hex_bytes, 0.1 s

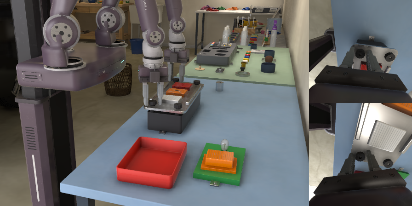R -4 387 1121, -1 100 0, 99 1 15, 38. L 93 387 1410, 0 100 0, 93 0 -36, 38. Base. Camera 491, 0 33 94, 100 0 0

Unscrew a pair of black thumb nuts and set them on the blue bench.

8068027FF8048008A29918008008008007FD89298F800800800
